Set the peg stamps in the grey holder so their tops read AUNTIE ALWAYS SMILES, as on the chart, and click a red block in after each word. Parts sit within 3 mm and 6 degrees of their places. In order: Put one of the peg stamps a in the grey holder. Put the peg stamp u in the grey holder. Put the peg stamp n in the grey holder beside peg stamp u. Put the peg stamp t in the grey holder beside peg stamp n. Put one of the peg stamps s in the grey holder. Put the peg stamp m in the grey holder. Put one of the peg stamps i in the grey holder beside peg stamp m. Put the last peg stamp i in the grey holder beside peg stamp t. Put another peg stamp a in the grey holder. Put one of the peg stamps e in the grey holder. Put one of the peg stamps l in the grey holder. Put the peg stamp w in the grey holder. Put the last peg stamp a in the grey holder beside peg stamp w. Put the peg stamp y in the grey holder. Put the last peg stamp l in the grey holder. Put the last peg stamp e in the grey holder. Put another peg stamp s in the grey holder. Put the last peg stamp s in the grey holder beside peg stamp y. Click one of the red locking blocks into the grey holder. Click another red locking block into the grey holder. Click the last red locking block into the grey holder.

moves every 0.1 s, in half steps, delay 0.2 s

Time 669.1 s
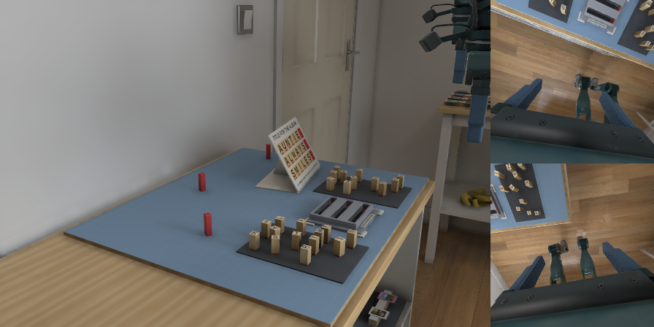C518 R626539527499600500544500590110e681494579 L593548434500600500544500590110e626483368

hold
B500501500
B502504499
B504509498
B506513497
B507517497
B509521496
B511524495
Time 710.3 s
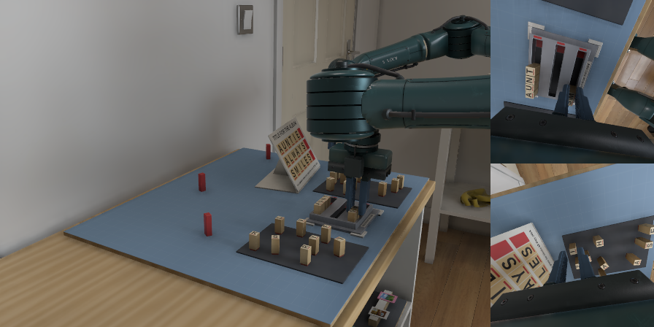C518 R557589529499600500586501448021e631516539 L555596463499600499585500447013e530527393

R500522500 L498498498
R500528500 L500484500
R500528500 L500468498500498500500
R500522500 L495460491500488500500
R500512500500500500479 L490462481500472500500
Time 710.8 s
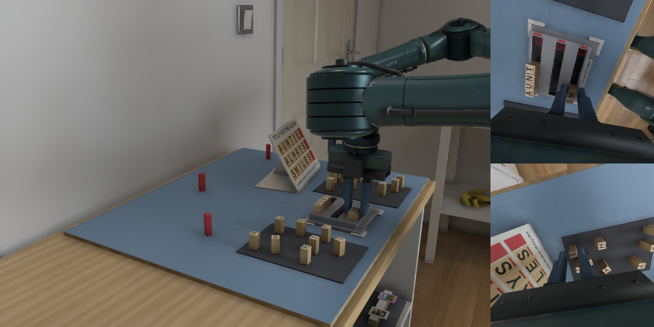C518 R557593529499600500586501448021e630518538 L554595462499600499585501447021e529526393

L480478462500444500500
R500496500 L472492445500420500500
R500478500 L467500434500406500500e490496428
R500456498 L465500432500400500500e492492425
R500444482 L463500430500398500500
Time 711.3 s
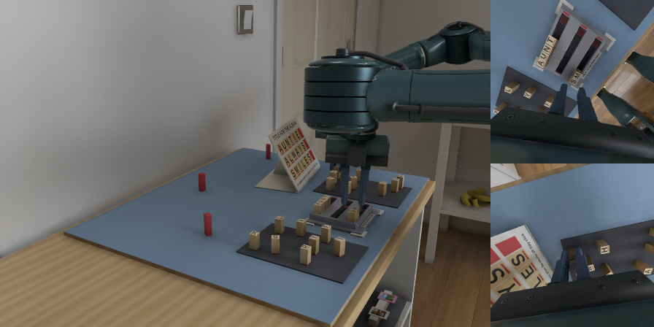C518 R557596529499600500586501448013e630519538 L550588454499600500598501483021e527523383

R498448462 L463500430500396500500
R498468425 L463502430500396500500
R499490393 L463500430500396500500e508496422
R499502375 L463500430500398500500
R498504367e449486466 L463500430500398500500
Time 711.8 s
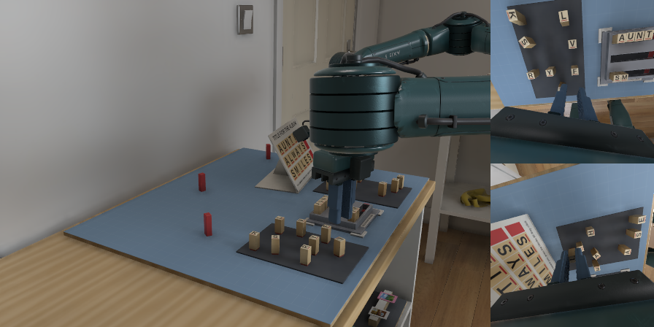C518 R557584521499600500586501448013e629514538 L541588436499600500572501569021e527523363

R497504363 L466502428500396500500
R498502367 L465500430500398500500
R498504371500502500500 L465500434500402500500
R499504381 L468500438500410500500
R500504409 L477500453500432500500
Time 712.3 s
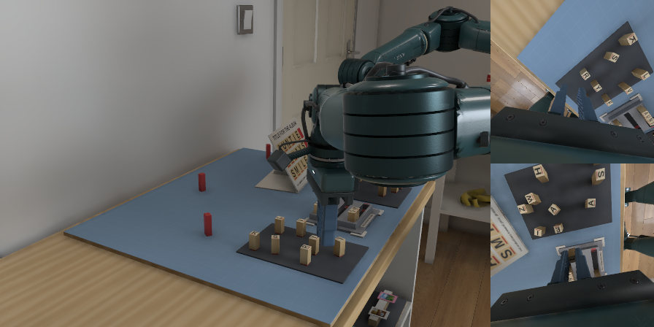C518 R556585486499600500586501448013e616511529 L531588417499600499486500599021e532523343

R500500444 L485500472500458500500e513494475
R499500474 L493500487500480500500
hold
hold
L500500502500500500500
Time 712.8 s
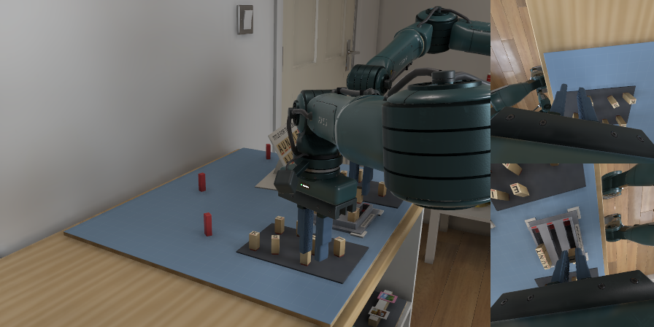C518 R556585465499600500585501447013e606511519 L525588407499600500437500578021e537523333

hold
hold
R500512502
R500526502
R500532500
R500528500
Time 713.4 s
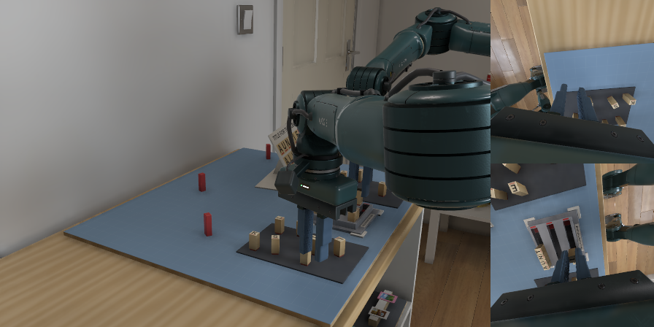C518 R556587465499600500585501447013e606512519 L525588407499600500437500578021e537523333

R502526500
R500522500
R500516500
R498512498
hold
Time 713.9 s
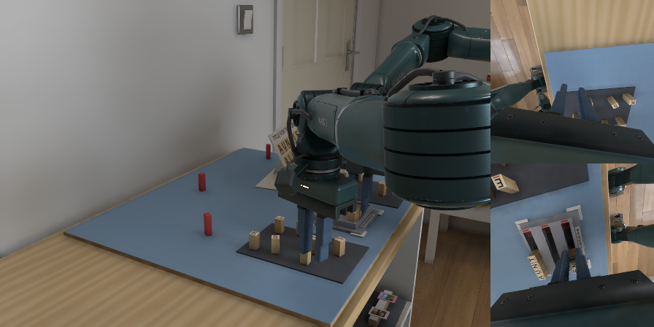C518 R556594465499600500585501447013e605516518 L525588407499600500437500578021e536523333

R496502496500500500510
R498502496500500500508
hold
hold
hold
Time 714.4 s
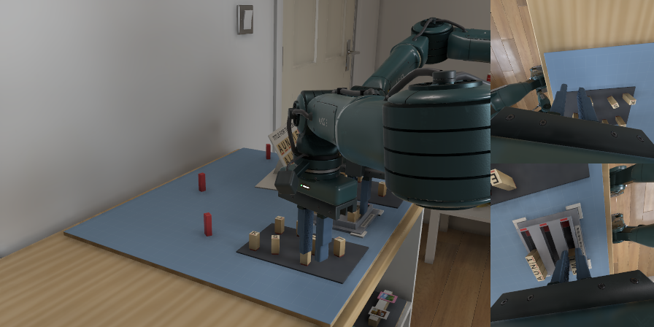C518 R555595465499600500585501447013e604517517 L525588407499600500437500578021e537523333

R500500500
R500496500
R500476500
R500456502500498500500
R496444516500488500500
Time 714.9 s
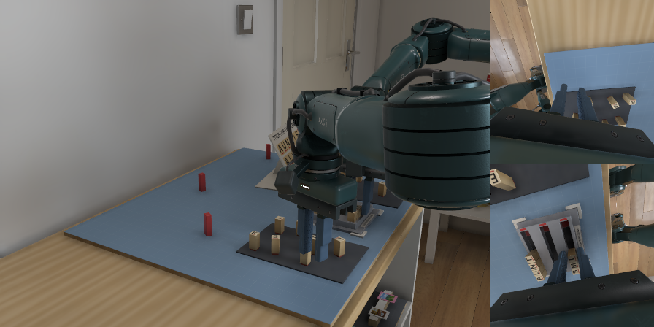C518 R555595465499600500585501447021e604517517 L525588407499600500437500578021e536523333

R492450535500474500500
R489470567500452500500
R484494593500430500500
R482512609500418498500
R479518616500412498500
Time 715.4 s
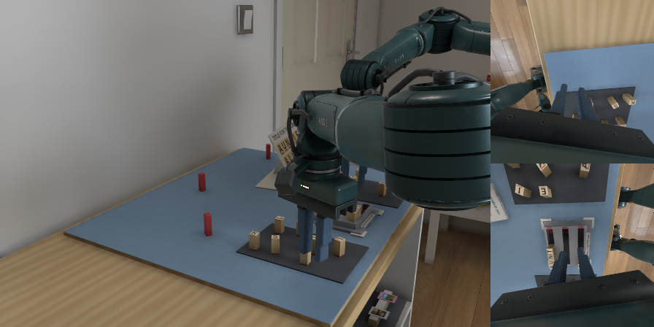C518 R554584475499600500596501472021e609512522 L525588407499600500437500578021e537523333

R479520616500412500500
R483518605500420500500
R487514579500438500500
R493508549500460500500
R496504522502480500500
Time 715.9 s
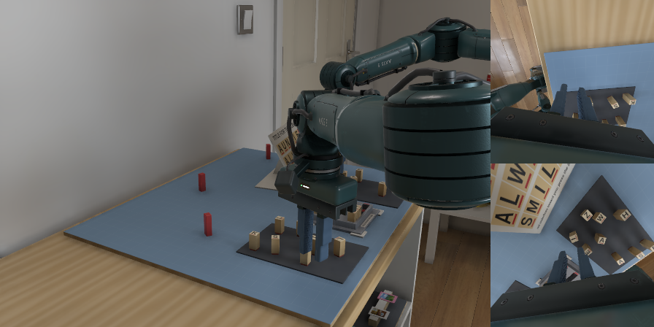C518 R549588504500600500590500544021e618517531 L525588407499600500437500578021e537523333

hold
hold
R500500500
R500502500
R500512500
R500522500e498502498
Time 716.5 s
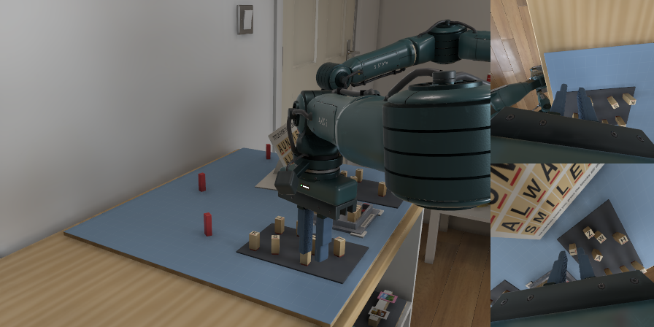C518 R548589509500600501583500556021e619518532 L525588407499600500437500578021e537523333

R500528500
R500528500
R500522500
R500512500500500502479
hold
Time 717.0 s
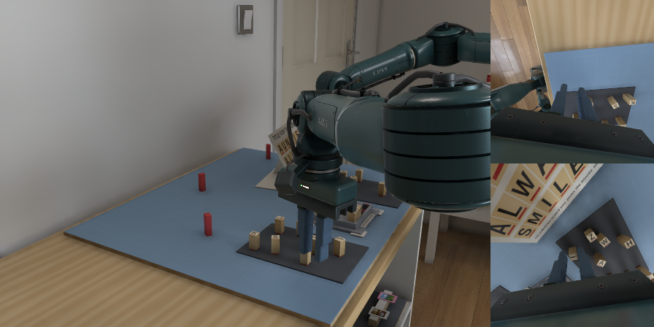C518 R548595509500600501583500556021e618520531 L525588407499600500437500578021e537523333

hold
hold
R500500498500502500500
R499496490500512500500
R496492479500526500500
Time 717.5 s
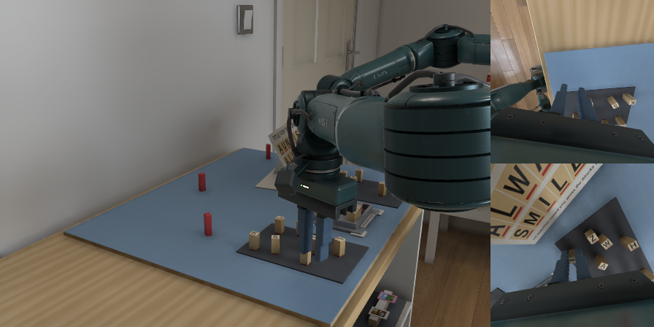C518 R548596509499600500583501556013e618521531 L525588407499600500437500578021e537523333

R492484459500548500500
R492478441500570500500
R489472430500582500500
R490470426498588500500
R490472428498586500500
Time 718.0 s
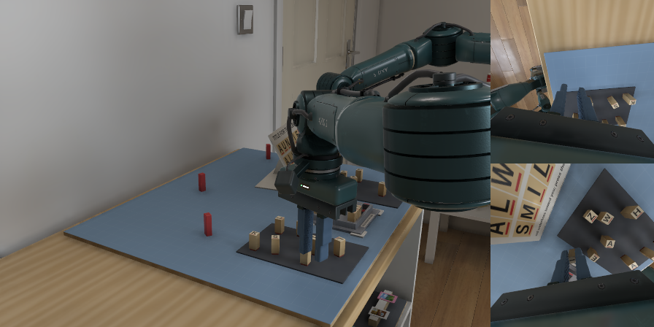C518 R547593500499600501597501525013e615519529 L525588407499600500437500578021e537523333

R491476435500580500500
R493482451500560500500e480478476
R495488467500540500500e486486482
R497494488500518500500e493494491
hold
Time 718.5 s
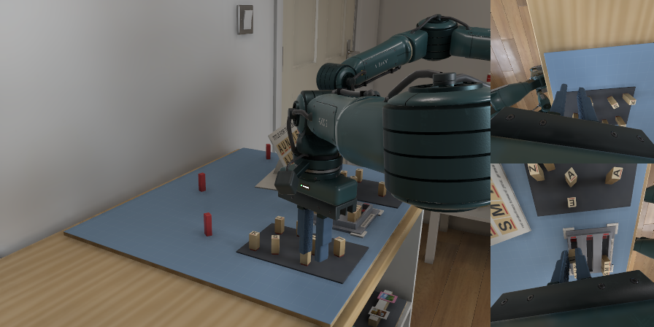C518 R545586483499600500589501455013e608515521 L525588407499600500437500578021e537523333

R500500500
hold
R500502500500502500500
R500512500
R500524500
R500530500
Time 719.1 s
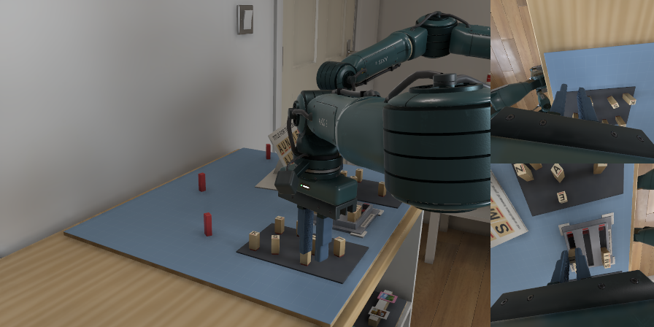C518 R544586481499600500585501448013e607514520 L525588407499600500437500578021e537523333

R500530500
R500526500
R500522500
R500516500
R500512498
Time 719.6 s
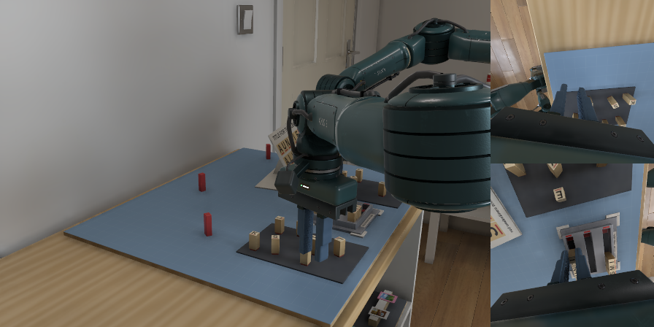C518 R544593481499600500585501447013e606518520 L525588407499600500437500578021e537523333

R498506496
R497504494500500500510
R496500496500500500508
hold
hold
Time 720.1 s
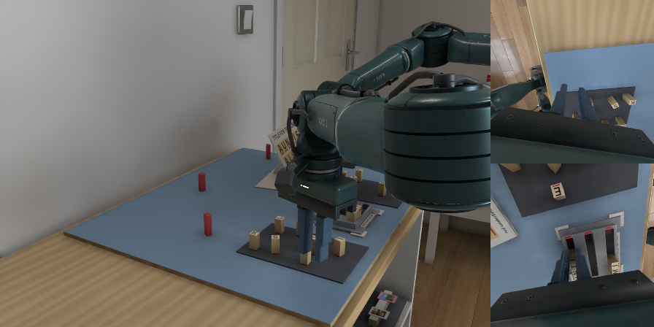C518 R544595481499600500585501447015e605519519 L525588407499600500437500578021e537523333

R500498500
R500488500
R502478502500498500500
R510472515500492500500
R523472533500482500500
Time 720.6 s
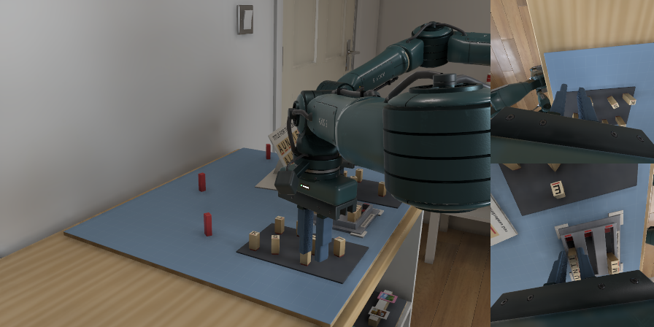C518 R544594480499600500585501447021e605519519 L525588407499600500437500578021e537523333

R542482563500464500500
R557494587500450500500
R564500599500442500500
R562500597500444498500
R548500574500456498500
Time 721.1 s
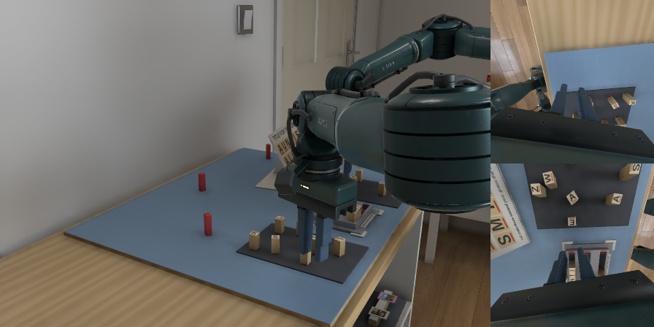C518 R552589493499600501595501469021e616515529 L525588407499600500437500578021e537523333

R531500546500472500500
R514500520
R503500506500496498500
hold
hold
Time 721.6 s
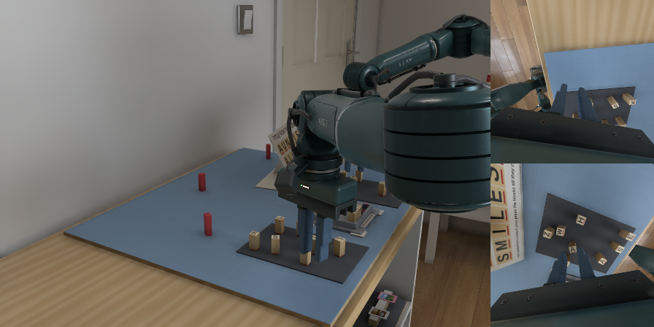C518 R563589509498600500600502503021e631516539 L525588407499600500437500578021e537523333

R502512500e500498500
R502524500
R500530500
R500530500
R500520500
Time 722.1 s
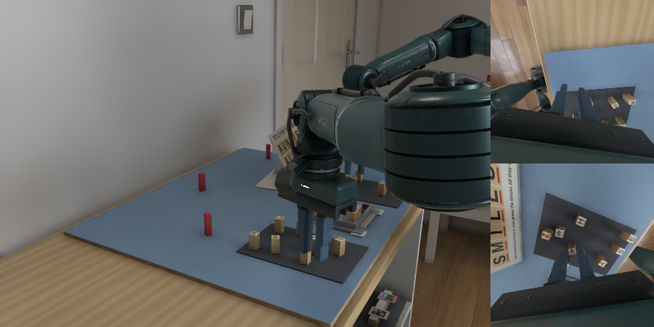C518 R563591509499600500600501503021e630516538 L525588407499600500437500578021e537523333

R500512500500500500479
hold
hold
hold
R500496500
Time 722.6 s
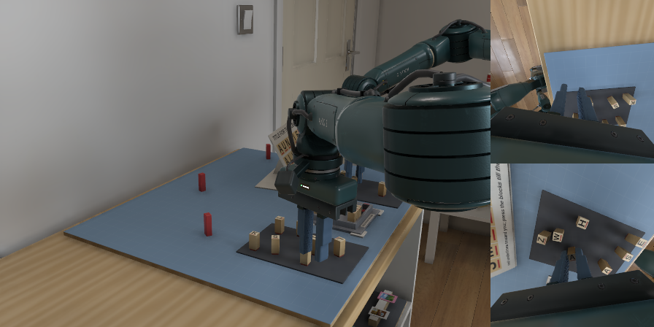C518 R563596509499600500600500503013e629518538 L525588407499600500437500578021e537523333

R500476500
R498456498
R492446483500490500500
R486448464500478500500
R471468431500458500500
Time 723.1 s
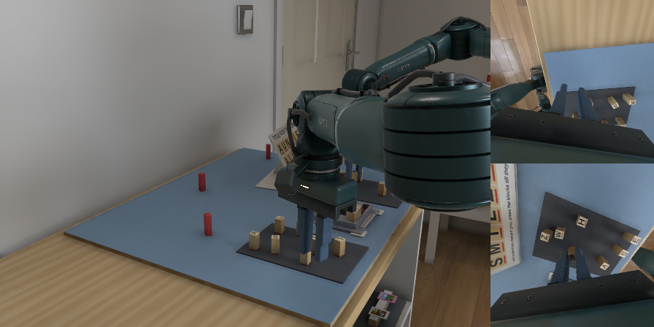C518 R563591509499600501600501503013e630516538 L525588407499600500437500578021e537523333

R460490401500440500500
R453502380500426500500e416498439
R449504376500422500500
R451504380500426500500
R456506389498432500500
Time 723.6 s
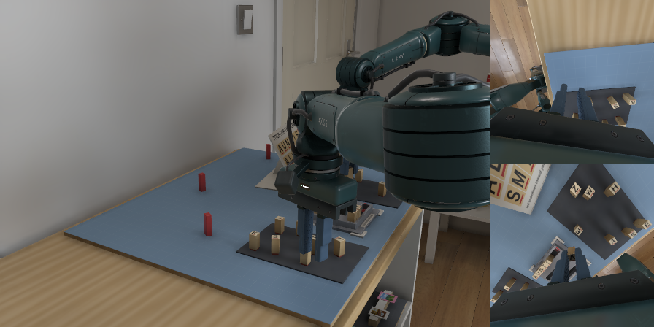C518 R555585489499600500589500545013e616513529 L525588407499600500437500578021e537523333

R467504418498450502500
R478502445498466502500
R489500475500484502500
hold
hold
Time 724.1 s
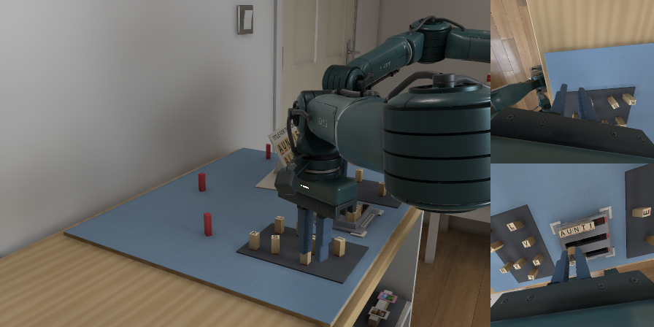C518 R544585464499600500554500584013e600516513 L525588407499600500437500578021e537523333

hold
hold
R500514500
R502526500
R502532500
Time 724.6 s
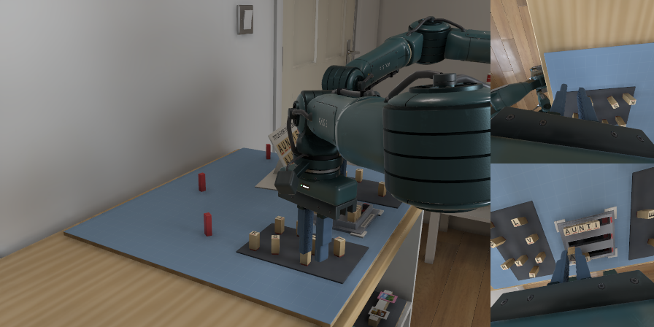C518 R544586463499600500552501585013e600516512 L525588407499600500437500578021e537523333

R500528500
R500524500
R500520500
R500516500
R500514498
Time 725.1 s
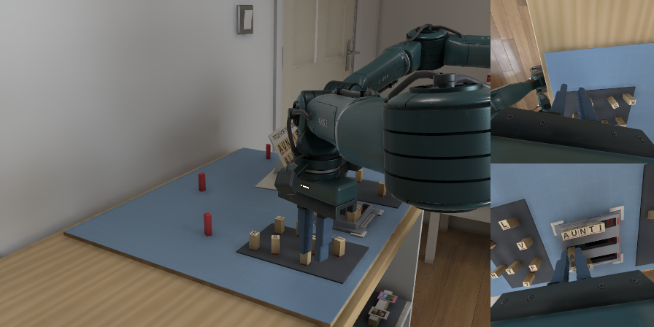C518 R544593463499600500553501585013e599520511 L525588407499600500437500578021e537523333

R498508498
R498502498500500500510
R498500498500500500508
hold
hold
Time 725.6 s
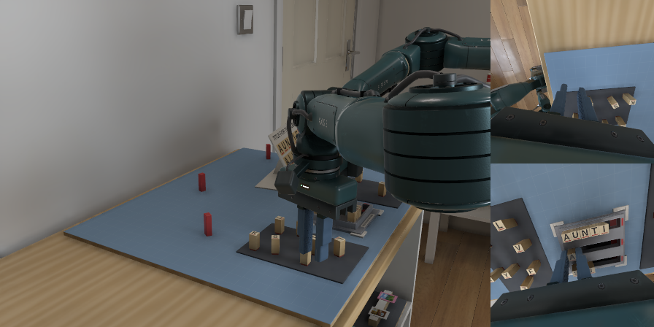C518 R544595463499600500553500585019e599522511 L525588407499600500437500578021e537523333

R500496500
R500476500
R502456502
R504446515
R509450531
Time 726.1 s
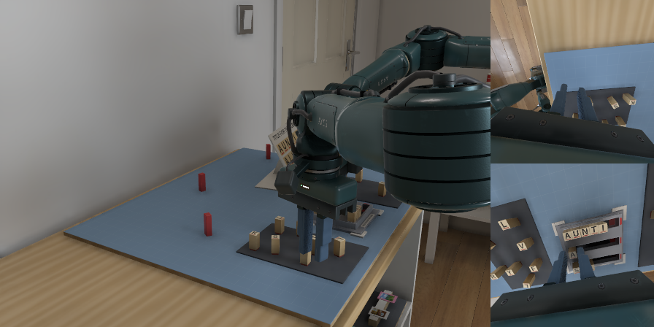C518 R543592463499600500553501585021e599521511 L525588407499600500437500578021e537523333

R520470560
R529494586
R533512602e557496565
R533518606
R533518602
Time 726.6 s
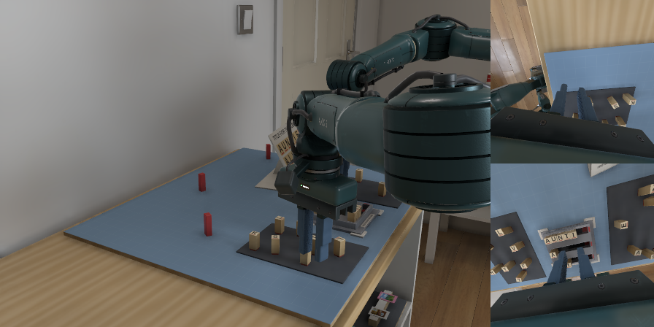C518 R548584477499600500553501585021e607515520 L525588407499600500437500578021e537523333

R532518596
R525514571
R515510546
R506504521
R501502506
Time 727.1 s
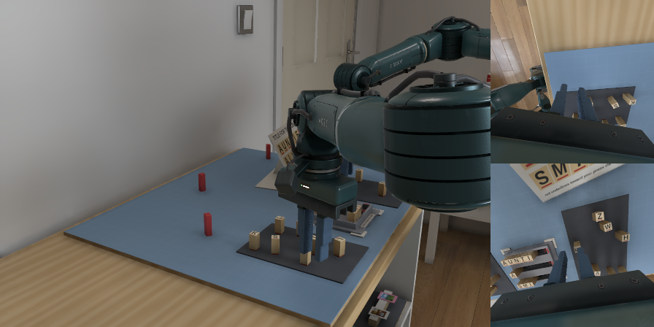C518 R556589501499600500553501585021e622517533 L525588407499600500437500578021e537523333

hold
hold
R500512500
R500524500
R500530500
R500526500
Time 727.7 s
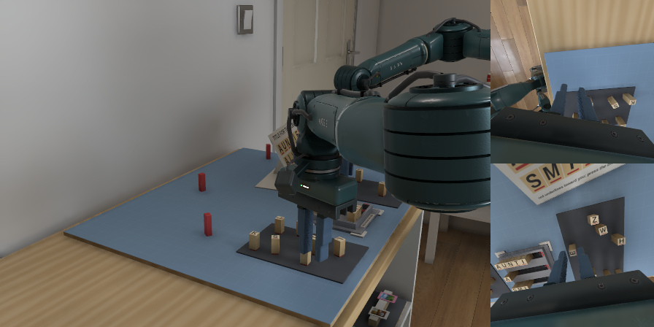C518 R557591502499600500553500585021e623518534 L525588407499600500437500578021e537523333

R500520500
R500512500500498500479
hold
hold
hold
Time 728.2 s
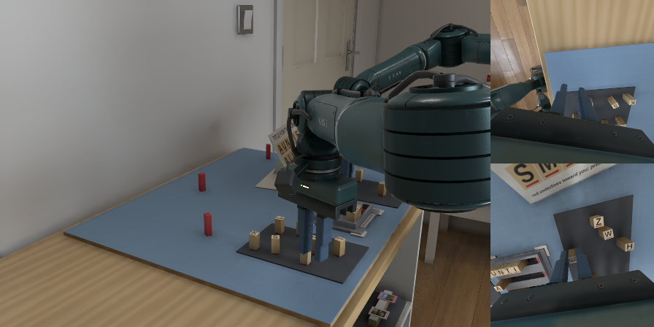C518 R557596502499600500552500585013e622521534 L525588407499600500437500578021e537523333

R500500498500502500500
R497498494500514500500
R493494489500528500500
R486486478500552500500
R481482470500574500500e478488484
R478478463500590500500e474480479
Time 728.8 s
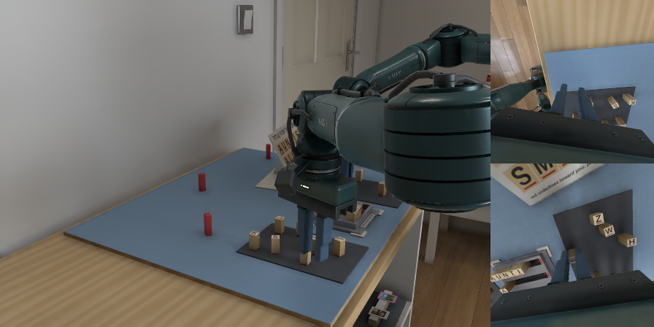C518 R556596501499600501560500580013e621521534 L525588407499600500437500578021e537523333

R478478463500594500500
R478478461500596500500
R478476461500596502500
R478480463500594500500
R479482468500586500500
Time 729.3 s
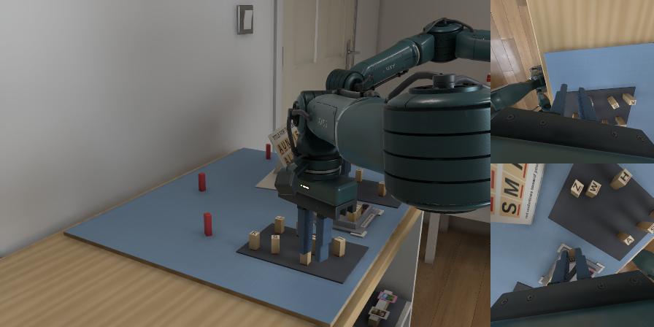C518 R551590492499600500599501514013e614517528 L525588407499600500437500578021e537523333

R485486474500564500500
R492490483500540502500
R497496494500520502500
R498498498
hold
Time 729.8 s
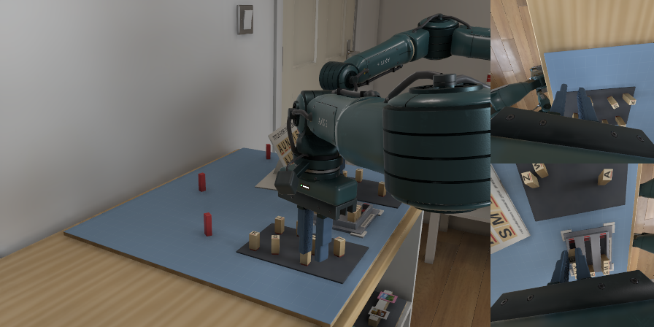C518 R546586484499600500587501450013e609515523 L525588407499600500437500578021e537523333

hold
R500512500 L507500511
R500526500500500498500 L515502528
R500532500 L531504552
R500530500 L543506571e468500569
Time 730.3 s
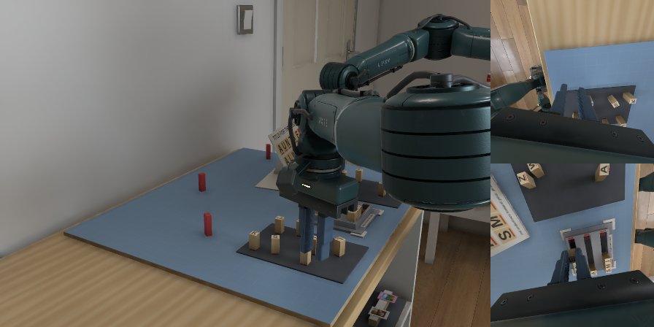C518 R546587484499600500585501448013e609515523 L526588409499600500437500578021e536523334

R502526500 L548508580e467496579
R500522502 L546506577
R500516500 L536504560
R500512498 L524504539
R498506496 L510502517
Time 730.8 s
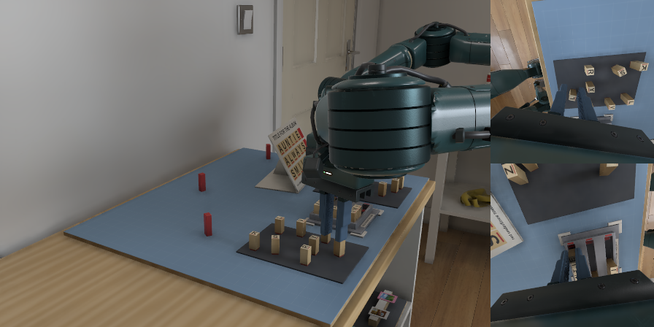C518 R546594484500600500585501448013e608519522 L538590427499600499437500578021e529524351

R496502496 L503500506
R498500496
R498500498500500500510
R500500498500500500506
hold
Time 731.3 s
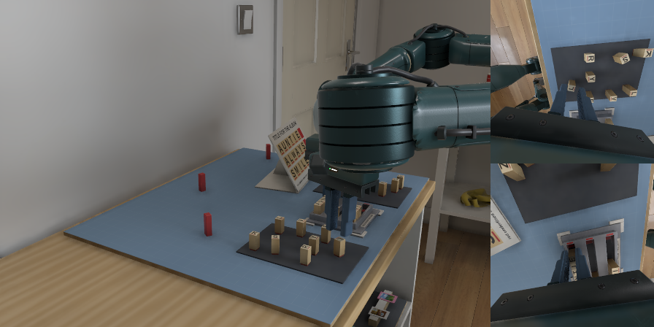C518 R545595483500600500585501448013e607520522 L540590431499600500437500578021e528524357

R500500500
R500498500
R500486500e504486502
R500472502e504478502
R504466515
R511468529500496500500
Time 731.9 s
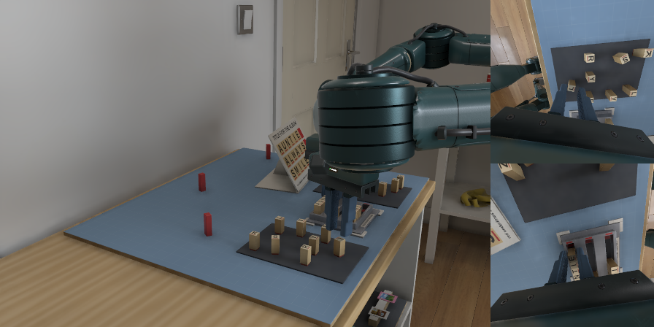C518 R545594483500600500585501448019e607519521 L540590430499600500437500578021e528524357

R520478558500494500500
R531494582498492500500
R538502599498490500500
R539504603500488500500
R537504601502488500500
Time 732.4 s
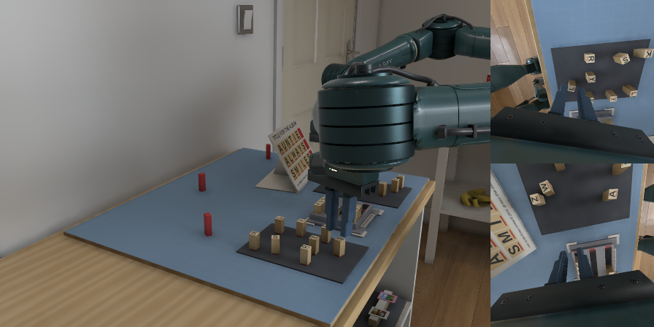C518 R550588495499600500587501451019e615515529 L540590430499600500437500578021e528524357

R534504592500490500500
R527504569500492500500
R515504544
R506502519
hold
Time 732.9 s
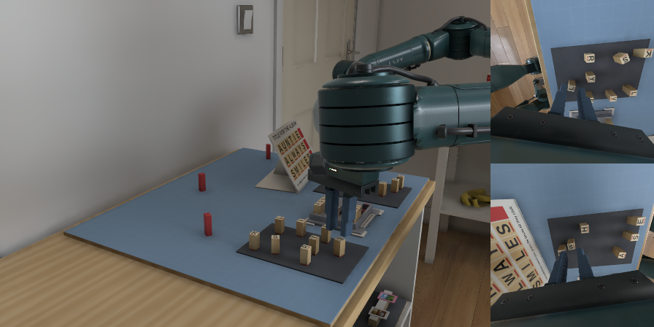C518 R559589519499600500591501459019e631517539 L540590430499600500437500578021e528524357

hold
hold
R500500500 L500512500
L500524500
L500530500
L500528500
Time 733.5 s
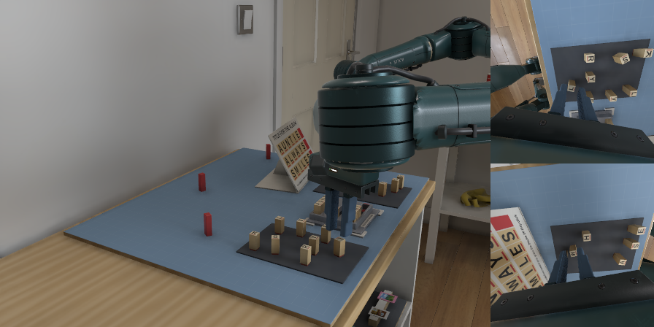C518 R560589521499600500592501460019e632517539 L540591430499600500437500578021e528525357

L500520500
L500512500500500500479
L500504500
hold
hold
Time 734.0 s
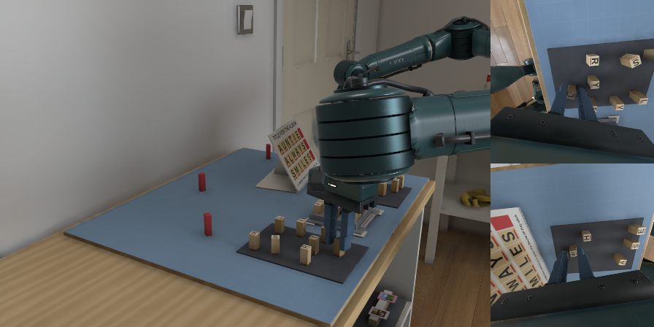C518 R560589521499600500592501460019e632517539 L540597430499600500437500578021e528528357

hold
hold
hold
hold
L500498502500502500500
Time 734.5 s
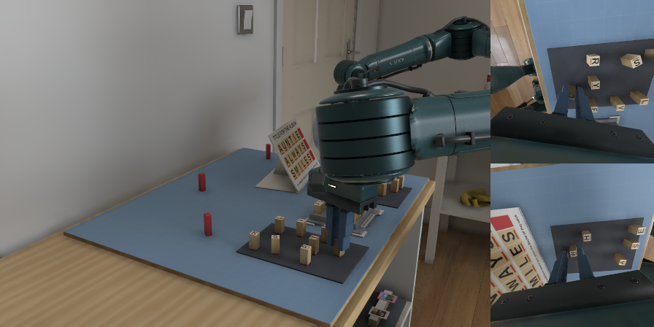C518 R560589521499600500592501460019e632517539 L540597430499600500437500578013e528528357

L501492506500512500500
L502480514500528500500
L505464525498556500500
L506454537498580500500
L507462543500594500500e494474542
L509472547500600500500
